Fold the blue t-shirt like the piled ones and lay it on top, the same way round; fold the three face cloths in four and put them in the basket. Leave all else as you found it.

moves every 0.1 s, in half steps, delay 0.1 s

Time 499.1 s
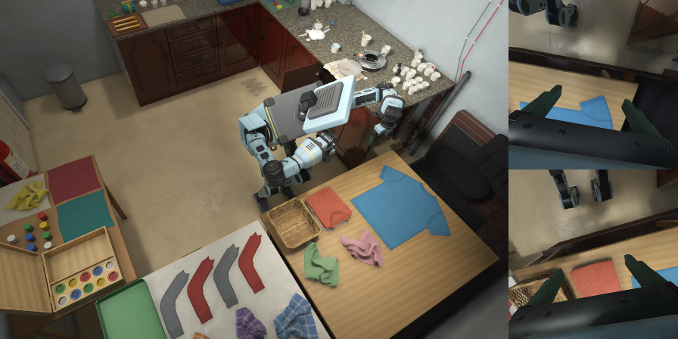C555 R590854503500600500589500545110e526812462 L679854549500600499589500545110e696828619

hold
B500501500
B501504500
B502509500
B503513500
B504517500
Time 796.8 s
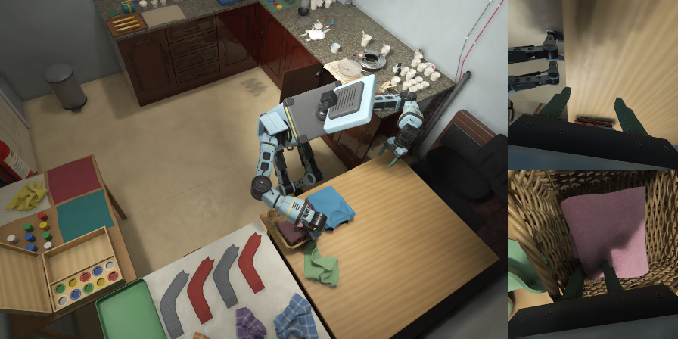C555 R570895425491598518453480586031e512836457 L685864521469594484545500411079e725829601

R498506505508500504500
R498504505508500504495
R498504505505500502500
R498504505503500501495
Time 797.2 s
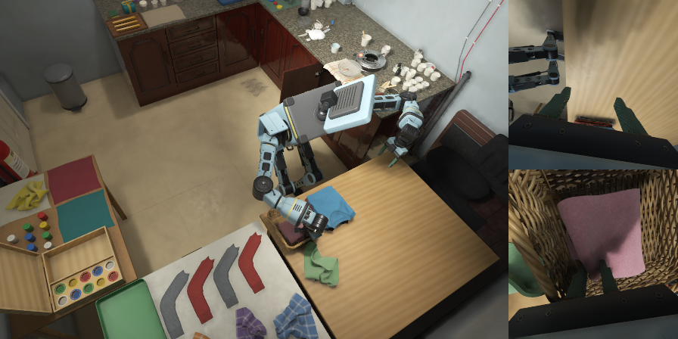C555 R570895426488597523454474585023e514836457 L685864521469594484545500411079e725829601

R496504506503500501500
R496504506503500501494
hold
R497504503500500500492
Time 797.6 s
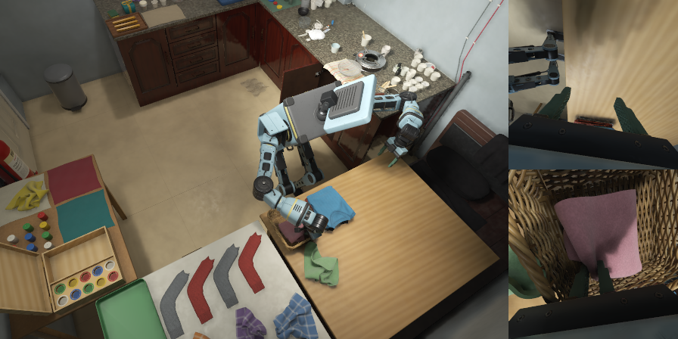C555 R570894427487596524454472585016e514837457 L685864521469594484545500411079e725829601

R497504503500500500492
R498506501500500500493
R498506501500500500493
R498506501500500500494
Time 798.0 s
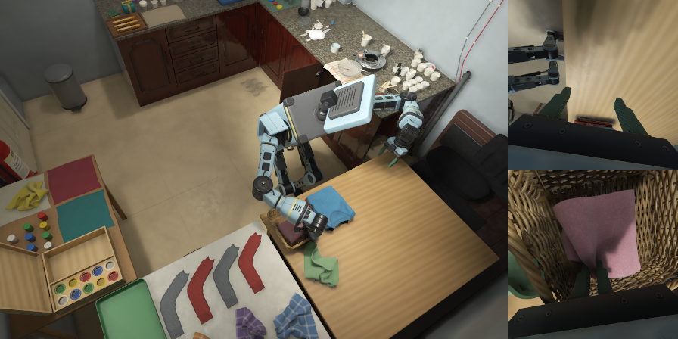C555 R569894427487596524454472585012e513837457 L685864521469594484545500411079e725829601

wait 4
R497494503
R495486504498500501500
R494478507497500499500
R494468507497500499500
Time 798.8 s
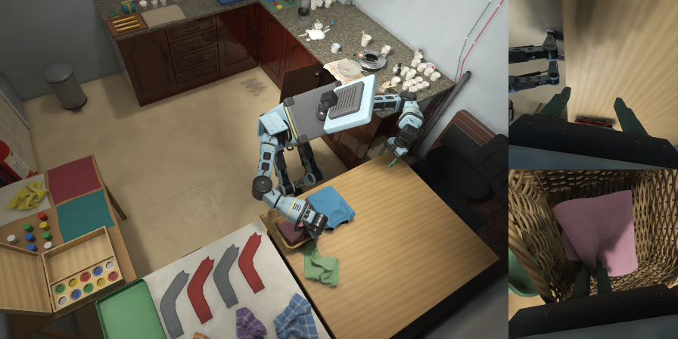C555 R569893428487596524455473585012e512836457 L685864521469594485545500411079e725829601

R494464507
R494464507497500499500
R494470507
R495476504
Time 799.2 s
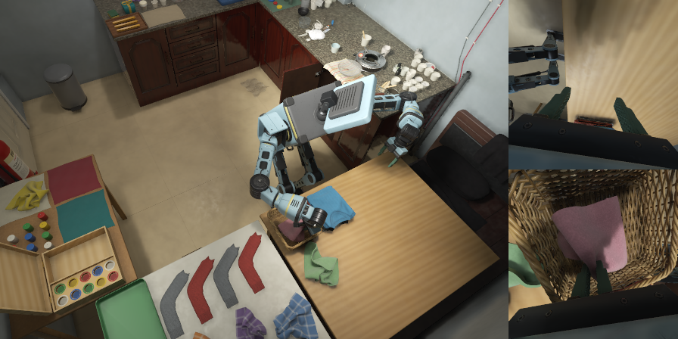C555 R568886429488597522454475585012e509833458 L685864521469594484545500411079e725829601

R499488503
hold
R500500500500498500500
hold
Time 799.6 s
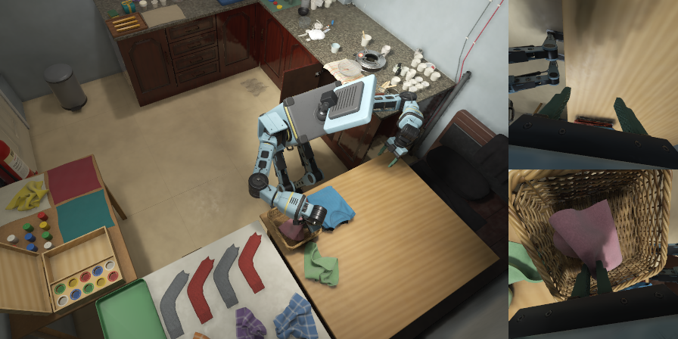C555 R567883430488597522454475585012e508832458 L685864521469594484545500411079e725829601

hold
hold
R499492503
R497484503497500499500
R495476504495500498500
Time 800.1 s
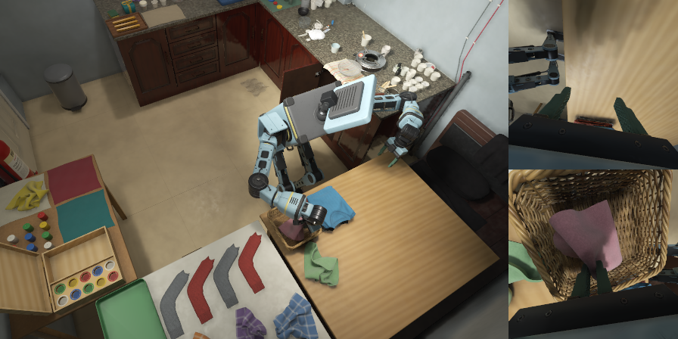C555 R567882430488597522454475585012e508832458 L685864521469594485545500411079e725829601

R493472505495500498500
R492464507495500498500e483480506
R489458510495500498500e476474511
R486450514492502496500e473476512
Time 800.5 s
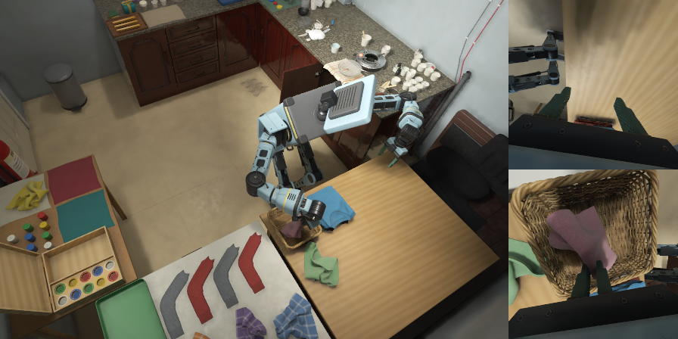C555 R566876431490598518453480586012e505829459 L685864521469594485545500411079e725830601

R487446516492500495500
R485450518492500496500
R488448519492500496500
R489446521494500496500e481478511
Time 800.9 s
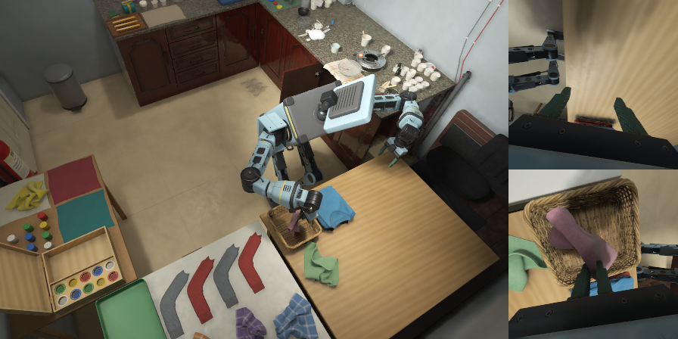C555 R563865434493599512453486587012e499824462 L685864521469594485545500411079e725829601

R489444521495500498500e480464516
R487442524e483460517
R486442526498500501500
R487440528497500499500
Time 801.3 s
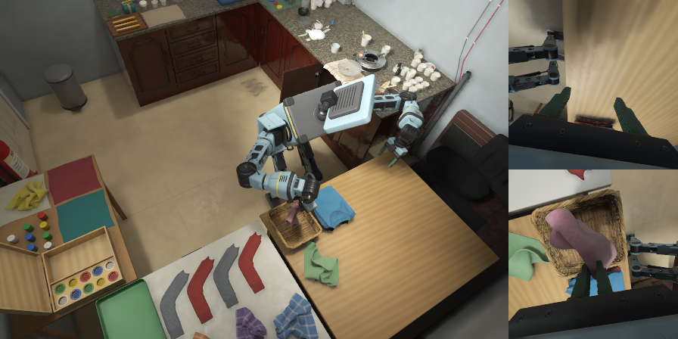C555 R560853439495600508453490588012e495818465 L685864521469594485545500411079e725829601

R485444529
R484456531497500499500
R484468533
R483482536
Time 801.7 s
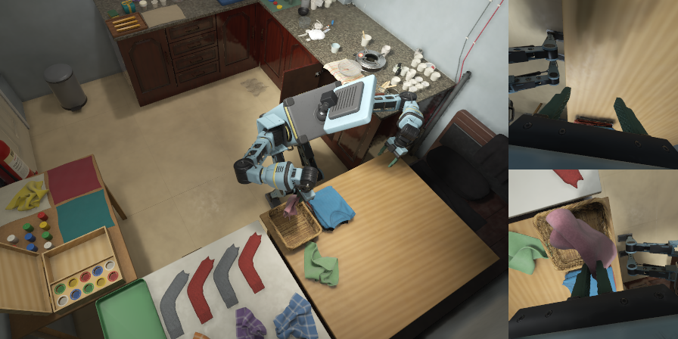C555 R557841445496600507453493588012e492814467 L685864521469594484545500411079e725829601

R482494538503500501500
R482500543
R481500547503500503500
R480500550505500502500e474500516
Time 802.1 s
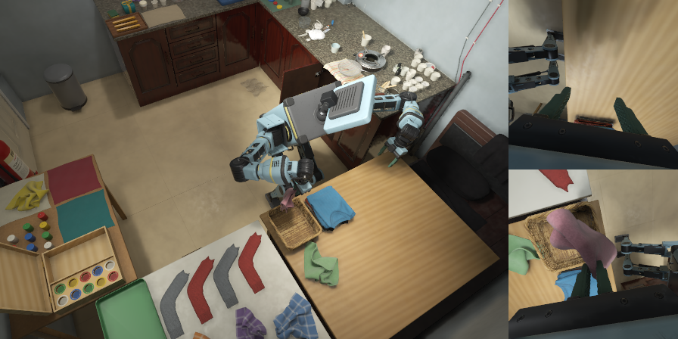C555 R553839454496600507453492588012e488814470 L685864521469594485545500411079e725829601

R481500552e475498518
R481500552503500501500
R482500549503500503500
R486500543
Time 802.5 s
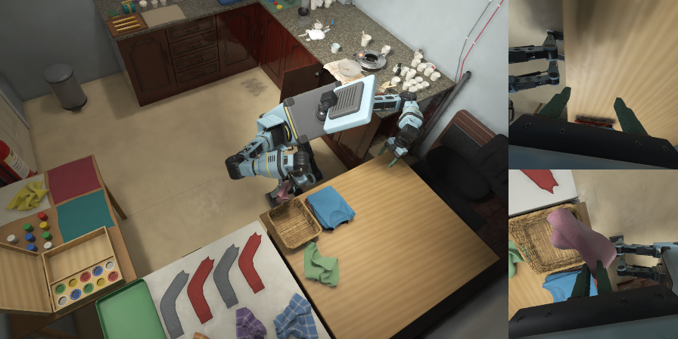C555 R549839465495599509453489588012e482814473 L685864521469594485545500411079e725829601

R488500536503500501500
R489500529503500501500
R493500522503500501500
R497500510
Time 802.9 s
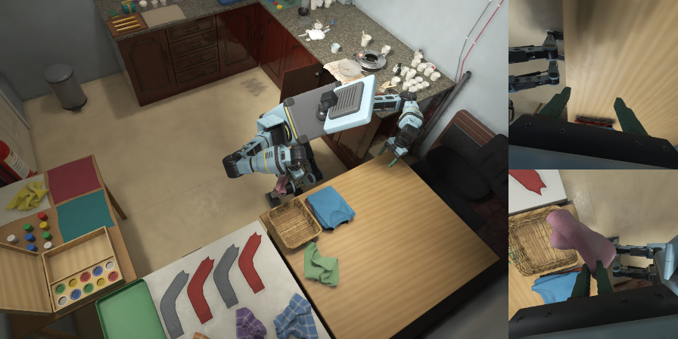C555 R546839473494599511453487588012e480815475 L685864521469594484545500411079e725829601

R499500503
hold
hold
hold
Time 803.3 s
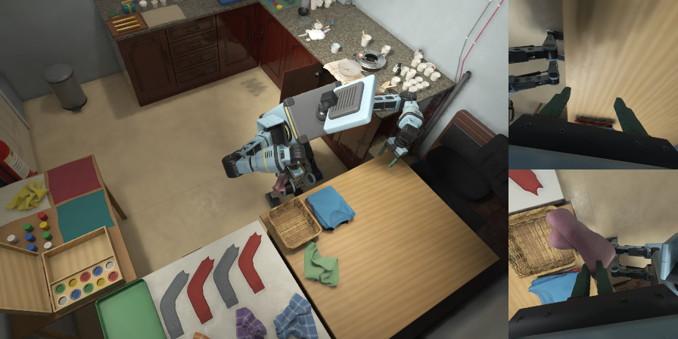C555 R546839475493599512454486588012e479815475 L685864521469594484545500411079e725829601

hold
hold
hold
hold
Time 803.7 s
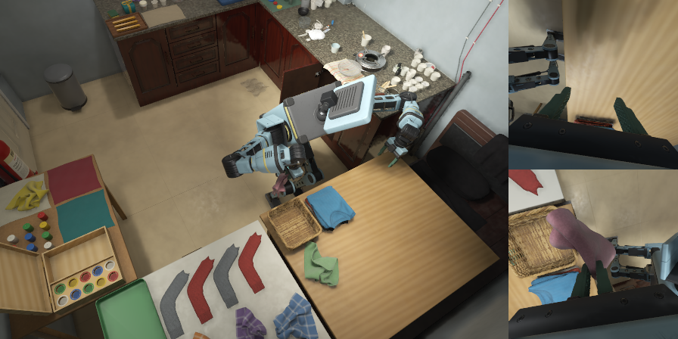C555 R546839475493599512454486588012e479815475 L685864521469594484545500411079e725829601

hold
hold
hold
hold
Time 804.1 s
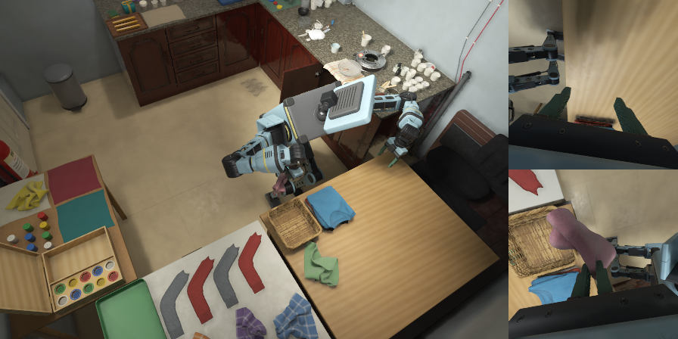C555 R546839475493599512454486588012e479815475 L685864521469594484545500411079e725829601

R513500502
R527498505
R546498509
R560498512
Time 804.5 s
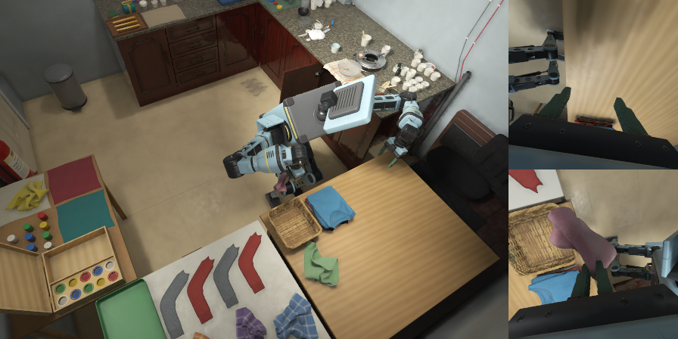C555 R548839475493599512454486588012e481814474 L685864521469594485545500411079e725829601

R573496514
R579496514
R580498515502498499500
R580498515e572472480
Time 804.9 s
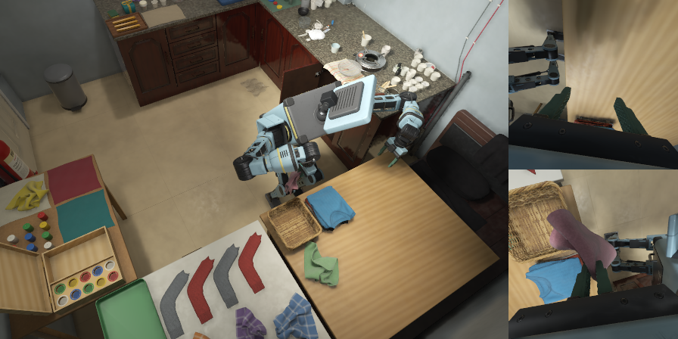C555 R563838478493599512454486587012e495809468 L685864521469594485545500411079e725829601

R580496515
R580496515
R582498515
R582496515
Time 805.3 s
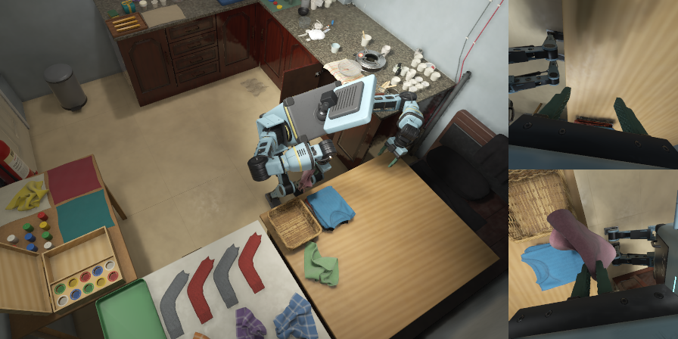C555 R581838482493599512453486587012e511804464 L685864521469594485545500411079e725829601

R580496515e577480500
R578496516e573482503
R573496514e570488504
R566498512501500497500e564492506
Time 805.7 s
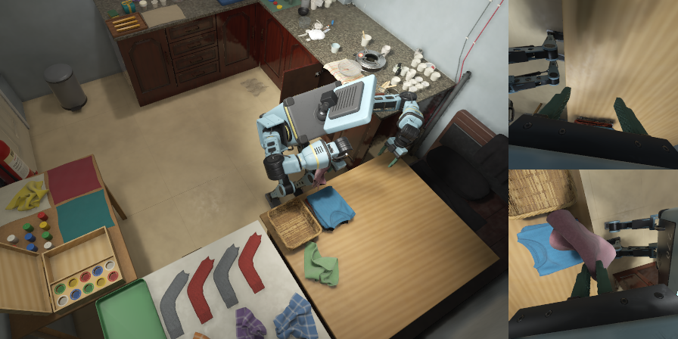C555 R598837485493599512453486587012e529800464 L685864521469594485545500411079e725829601

R550498509e545494507
R534498507e534494507
R518498502
R504500501
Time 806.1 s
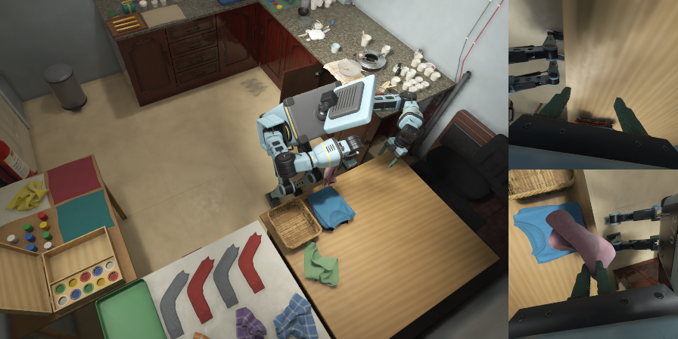C555 R610836487494599513453486587012e540798465 L685864521469594485545500411079e725829601

hold
hold
R500500500
hold
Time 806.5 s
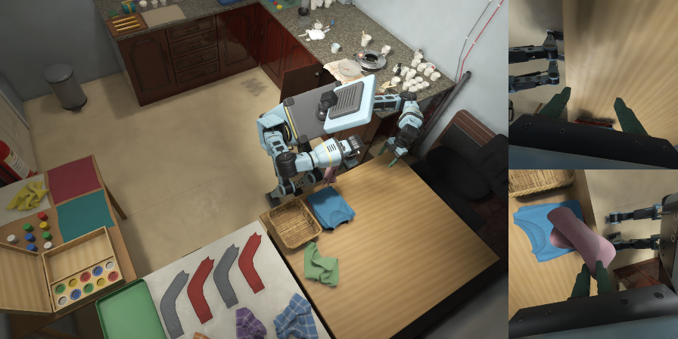C555 R610836487494599512453486587012e540798465 L685864521469594485545500411079e725829601

hold
hold
hold
hold
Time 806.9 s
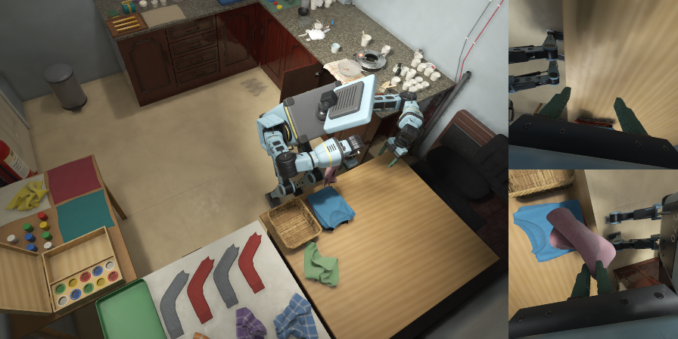C555 R610836487494599512453486587012e540798465 L685864521469594485545500411079e725829601

hold
hold
hold
hold
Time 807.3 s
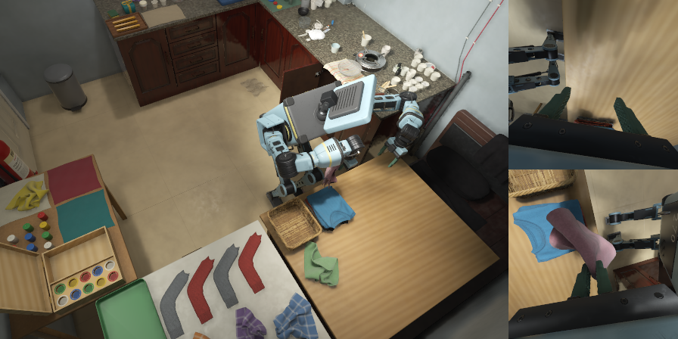C555 R610836487494599512453486587012e540798465 L685864521469594484545500411079e725829601

B500502500
B500507500
B500515500
B500522500
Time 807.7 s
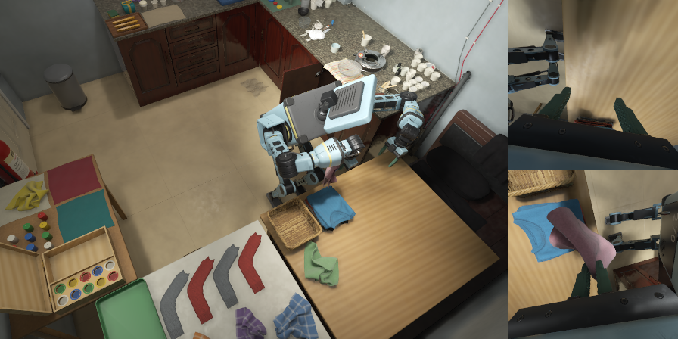C555 R611836488494599513453486587012e541798466 L685864521470594485545500411079e726829602

B500527500
B500530500
B500531500
B500528500
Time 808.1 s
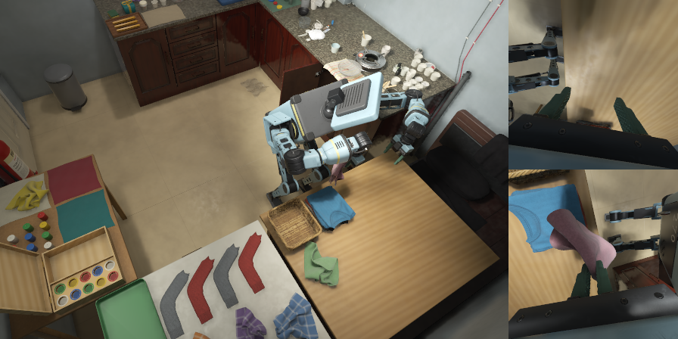C555 R621836493494599512453486587012e551798471 L695864526469594485545500411079e735829607

B500523500
B500516500
B500507500
hold
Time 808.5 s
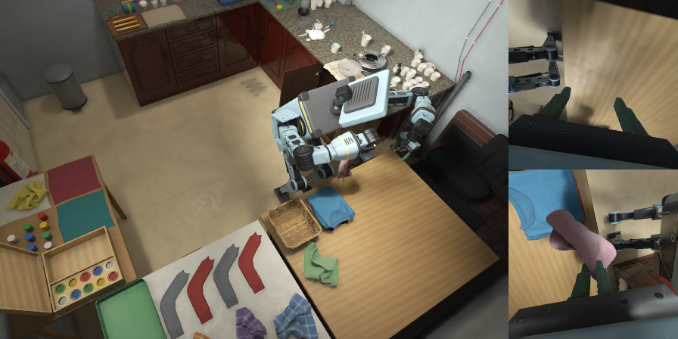C555 R631836498494599512453486587012e560798475 L705864531469594484545500411079e745829611

hold
hold
hold
hold
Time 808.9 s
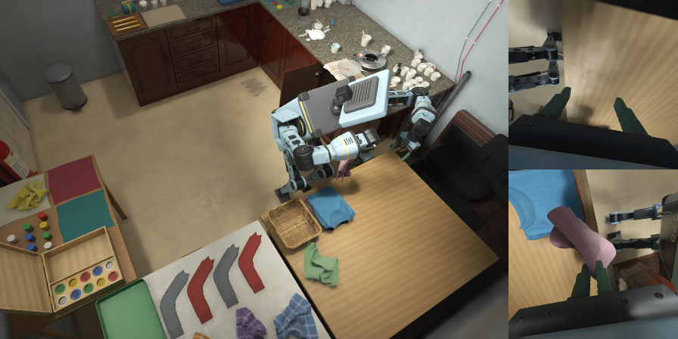C555 R630836497494599513453486587012e560798475 L705864531469594485545500411079e745829611

hold
hold
hold
hold
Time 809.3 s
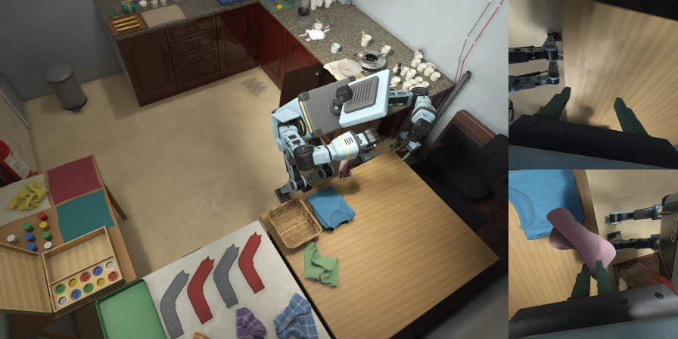C555 R630836497494599512453486587012e560798475 L705864531469594485545500411079e745829611

R506500498
R511500494
R516500492497500499500
R518500491
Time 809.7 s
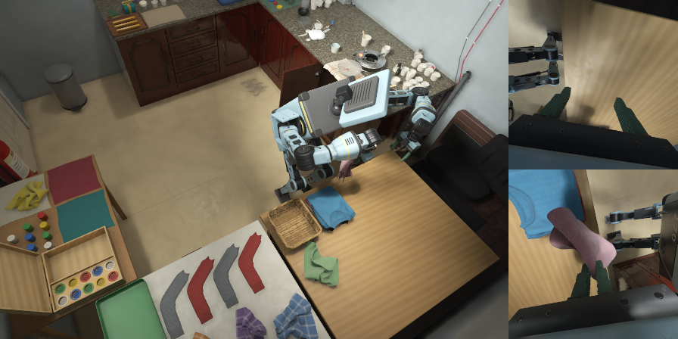C555 R632836497494599513453486587012e561799475 L705864531469594484545500411079e745829611

R524502489495500498500
R527502486495500498500
R531502485495500498500
R534504483495500498500
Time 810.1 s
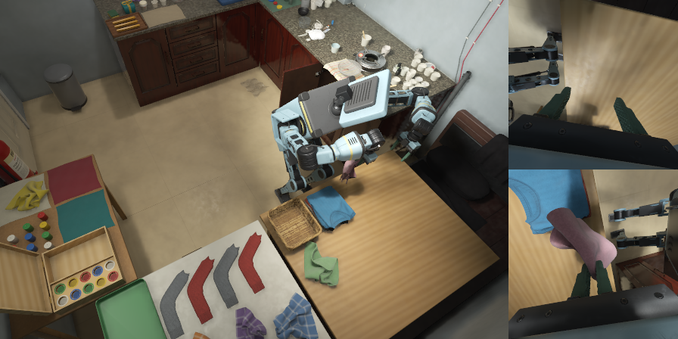C555 R637837494495599509453489588012e565798476 L705864531469594485545500411079e745829611

R538504482494500496500
R539506479494500496500
R540508477492500496500e531498510
R544508473492500495500e530494512
